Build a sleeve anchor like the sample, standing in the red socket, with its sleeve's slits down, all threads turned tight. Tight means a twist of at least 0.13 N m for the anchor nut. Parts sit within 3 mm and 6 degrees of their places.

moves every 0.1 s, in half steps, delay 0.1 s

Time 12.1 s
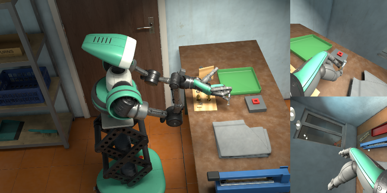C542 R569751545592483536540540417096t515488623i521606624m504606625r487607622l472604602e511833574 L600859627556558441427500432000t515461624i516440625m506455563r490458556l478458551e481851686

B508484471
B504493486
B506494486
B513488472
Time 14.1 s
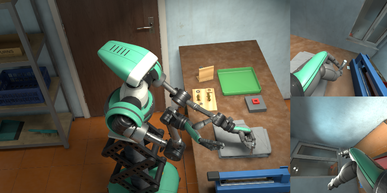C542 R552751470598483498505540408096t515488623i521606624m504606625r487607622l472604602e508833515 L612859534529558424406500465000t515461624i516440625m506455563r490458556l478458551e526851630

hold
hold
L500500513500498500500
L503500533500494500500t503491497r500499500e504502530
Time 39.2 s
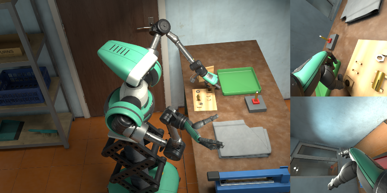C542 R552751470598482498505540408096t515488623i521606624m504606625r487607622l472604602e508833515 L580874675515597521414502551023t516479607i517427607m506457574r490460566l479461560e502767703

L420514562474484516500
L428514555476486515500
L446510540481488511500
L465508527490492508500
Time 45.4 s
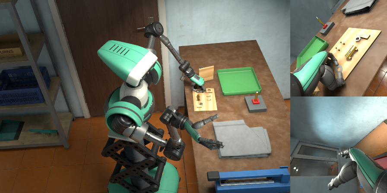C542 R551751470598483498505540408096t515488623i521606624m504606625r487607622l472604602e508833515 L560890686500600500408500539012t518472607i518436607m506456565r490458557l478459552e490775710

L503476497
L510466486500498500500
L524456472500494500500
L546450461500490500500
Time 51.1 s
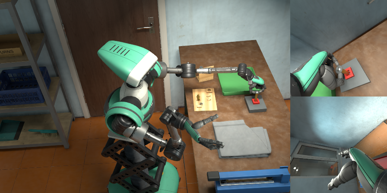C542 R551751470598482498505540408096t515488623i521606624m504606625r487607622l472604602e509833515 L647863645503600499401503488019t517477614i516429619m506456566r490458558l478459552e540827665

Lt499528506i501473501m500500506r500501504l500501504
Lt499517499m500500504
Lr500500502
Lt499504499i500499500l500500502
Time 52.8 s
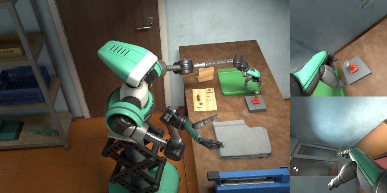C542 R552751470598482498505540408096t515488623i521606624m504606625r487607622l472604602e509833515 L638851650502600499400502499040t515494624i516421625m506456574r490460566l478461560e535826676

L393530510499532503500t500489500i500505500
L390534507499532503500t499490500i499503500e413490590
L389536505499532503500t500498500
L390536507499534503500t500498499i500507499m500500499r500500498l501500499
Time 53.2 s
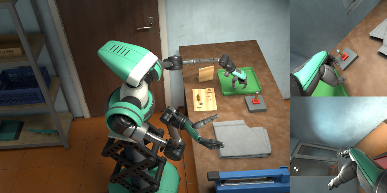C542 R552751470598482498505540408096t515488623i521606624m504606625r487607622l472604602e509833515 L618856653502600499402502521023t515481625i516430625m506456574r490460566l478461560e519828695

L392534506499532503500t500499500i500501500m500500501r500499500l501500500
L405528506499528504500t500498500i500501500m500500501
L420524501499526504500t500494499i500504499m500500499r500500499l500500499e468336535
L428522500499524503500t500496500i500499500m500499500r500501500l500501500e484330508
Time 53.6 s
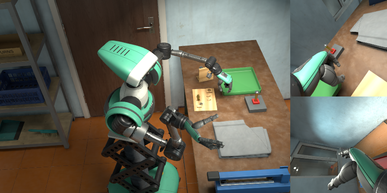C542 R551751471598482498505540408096t515488623i521606624m504606625r487607622l472604602e509833515 L596863654501600499409501542019t515479624i515433625m506457574r490460566l479461559e502811710

L418524503499524503500i500502500m500500499r500500499
L403528506499526503500i500497501m500500501r500500501l500500501
L401528509499528503500
L408526509500526500500
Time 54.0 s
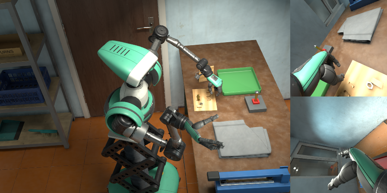C542 R552751470598483498505540408096t515488623i521606624m504606625r487607622l472604602e509833515 L580868654500600500419500558015t515475624i515433625m506456574r490460566l479461559e498781710

L429522504500522500500
L452516502499514503500
L477508500499508503500
hold
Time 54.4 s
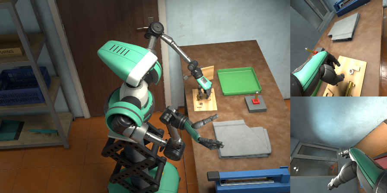C542 R551751470598482498505540408096t515488623i521606624m504606625r487607622l472604602e509833515 L565872655500600500428500570016t515475624i515432626m506457574r490460566l479461560e491775710

hold
hold
hold
L496508495
L493520492
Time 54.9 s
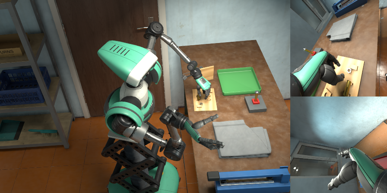C542 R552751470598482498505540408096t515488623i521606624m504606625r487607622l472604602e509833515 L564873655500600500429500571016t515475624i515432626m506457574r490460566l479461560e491776710

L490536489
L489544487
L490542491
L494536496
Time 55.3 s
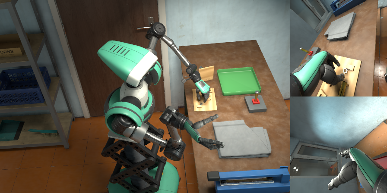C542 R551751470598483498505540408096t515488623i521606624m504606625r487607622l472604602e509833515 L562879653499600500429500571016t515475624i515432626m506457574r490460566l479461560e495777710

L499526498e516512499
L500518500
L500508500
L498504501502500499500
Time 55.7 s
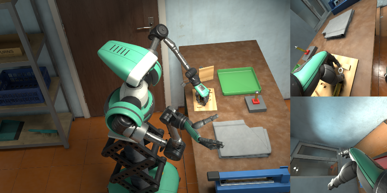C542 R551751470598483498505540408096t515488623i521606624m504606625r487607622l472604602e509833515 L561885652500600499429500571015t515475624i516432626m506457574r490460566l479461560e498780709

Li499498500
hold
hold
Lt500497500i500502500
Lt500495500i500504500
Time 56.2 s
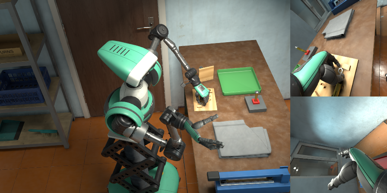C542 R551751470598482498505540408096t515488623i521606624m504606625r487607622l472604602e509833515 L561885652500600500429500571015t515475624i515433625m506456574r490460566l479461560e498780709

hold
Lt500495500i500505500
Lt500496500i501505500
Lt500496500i501506500
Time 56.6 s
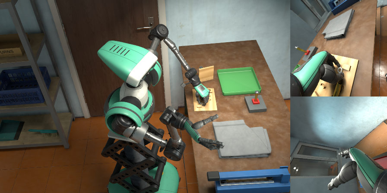C542 R551751470598482498505540408096t515488623i521606624m504606625r487607622l472604602e509833515 L561885652500600500429500571010t515470624i515434626m506457574r490460566l479461560e498780709

Lt500496500i501507500
Lt499500500i501508500
Lt500497499i501507498r500500499
Lt500492497i501510496m500500497r500500497l500500497
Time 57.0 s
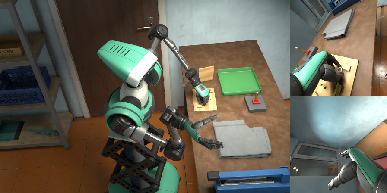C542 R551751470598482498505540408096t515488623i521606624m504606625r487607622l472604602e509833515 L562885652501600500429501571006t515468625i515436627m506456574r490460566l479461560e498780709

Lt501490497l501500497
Lt501489497i501510497m500500497r500500497
Lm500500497r500500497l501499498
Lm500500497l501500498
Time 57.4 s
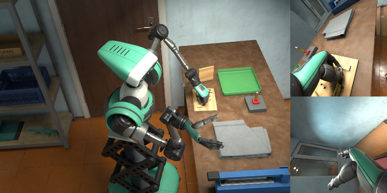C542 R551751470598482498505540408096t515488623i521606624m504606625r487607622l472604602e509833515 L561885652500600500429501571005t515467624i515437625m506456572r490460563l479461557e498780709

Lm500500497r500500497l500500498
Lt501491498m500500497r500500497l500500498
L499498504
L499490504m500500497r500499497l500499498
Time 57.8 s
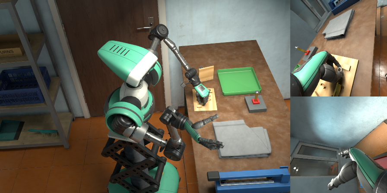C542 R551751470598482498505540408096t515488623i521606624m504606625r487607622l472604602e509833515 L561885652500600500429501571005t515467624i515437626m506456568r490460560l479460554e498780709

L500478506500494500500
L500468511500488500500m500500497l500499498
L498464520500478500500
L500464525501468502500m500499498r500499499
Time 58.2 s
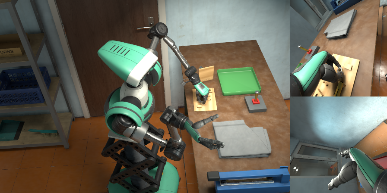C542 R552751470598483498505540408096t515488623i521606624m504606625r487607622l472604602e509833515 L561882653500600500427500568005t515467625i515438626m507456565r490459558l478459552e497776708

L502464529500462500500
L501464534502460499500
L499464534502460499500m500500499r499499499l500499499
L499466534500460500500
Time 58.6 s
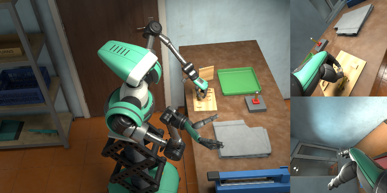C542 R552751470598482498505540408096t515488623i521606624m504606625r487607622l472604602e509833515 L561874659500600500412500548006t515467625i515438626m507455563r490459557l478459552e487773710

L500466532500460500500
L501466534501458502500
L501464534501458502500
L501466534502460499500
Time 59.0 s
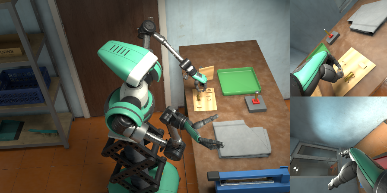C542 R551751470598482498505540408096t515488623i521606624m504606625r487607622l472604602e509833515 L561867666500600500402500520006t515467625i515438626m507455562r490458556l478458551e479772710

L499466534502460499500
L499466534503460501500
L501464534501460502500
L500466532500460500500
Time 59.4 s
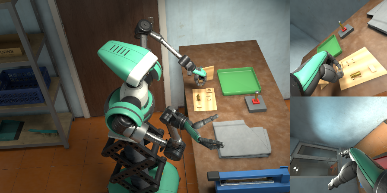C542 R551751470598482498505540408096t515488623i521606624m504606625r487607622l472604602e509833515 L561860674500600501400500491006t515467625i515438626m507455562r490458556l478458551e473770709

L501466534502460499500
L500470536502460499500
L501476540500460500500
L500482542500460500500
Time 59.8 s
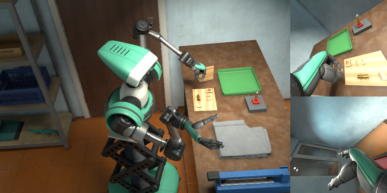C542 R551751470598482498505540408096t515488623i521606624m504606625r487607622l472604602e509833515 L561853681500600501407500463006t515467625i515438626m507455562r490458556l478458551e470768709

L501488544503460501500
L499492547503460501500
L500494549500460500500
L500494549500460500500
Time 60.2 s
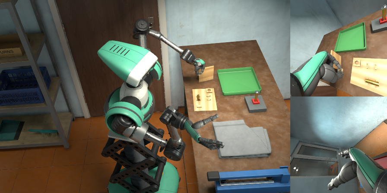C542 R551751470598482498505540408096t515488623i521606624m504606625r487607622l472604602e509833515 L561850690500600501422500438006t515467625i515438626m507455562r490458556l478458551e471768709

L500494549503460501500
L500492549503460501500
L499494547502460499500
L499494547500460500500
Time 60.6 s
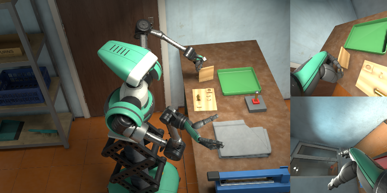C542 R551751470598483498505540408096t515488623i521606624m504606625r487607622l472604602e509833515 L561849700499600501443500418006t515467625i515438626m507455562r490458556l478458551e473769709

L500494549500460500500
L500492549502460499500
L499494547503460501500
L499494547503460501500
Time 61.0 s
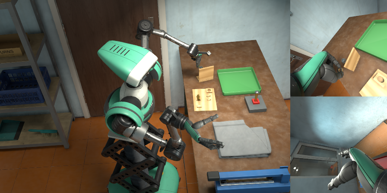C542 R551751470598483498505540408096t515488623i521606624m504606625r487607622l472604602e509833515 L561848710500600500469500405006t515467625i515438626m507455562r490458556l478458551e476771710

L500494549500460500500
L500492549500458500500
L500492549502458499500
L499494547502460499500
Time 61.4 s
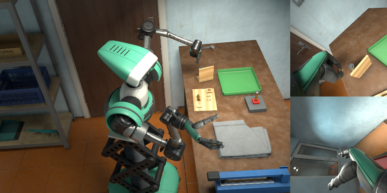C542 R552751470598483498505540408096t515488623i521606624m504606625r487607622l472604602e509833515 L561846720499600500498500400006t515467625i515438626m507455562r490458556l478458551e480774711

L500494549502460499500
L499494547501460502500
L500494549503460501500
L502494548502460499500
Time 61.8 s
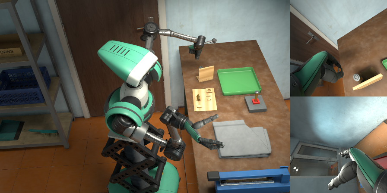C542 R551751470598483498505540408096t515488623i521606624m504606625r487607622l472604602e509833515 L561845730499600500527500404006t515467625i515438626m507455562r490458556l478458551e485778712

L499494547502460499500
L499492547502460499500
L500492549502460499500
L502492548502460499500
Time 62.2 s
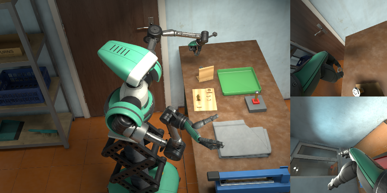C542 R552751470598483498505540408096t515488623i521606624m504606625r487607622l472604602e509833515 L561844740499600500553501415006t515467625i515438626m507455562r490458556l478458551e491784712

L503490544502464499500
L501490538502466499500
L499490528502474499500e528534495
Re500502500 L498494518501484502500e520516495
